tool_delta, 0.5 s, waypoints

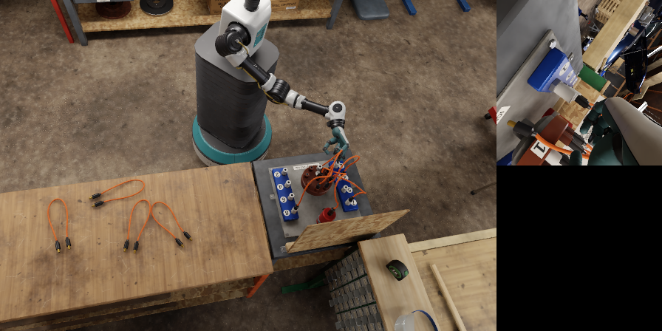R 509 1417 774, -60 21 -77, 80 17 -57, 14, tips 17 26 107, 17 67 108, 6 44 74, -10 40 66, -22 39 59. Base. Camera 2387, 9 89 45, 100 -10 0

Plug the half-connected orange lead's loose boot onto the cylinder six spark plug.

R497497545500500501501t500500500i500500500m500500500r500500500l500500499 B500500500
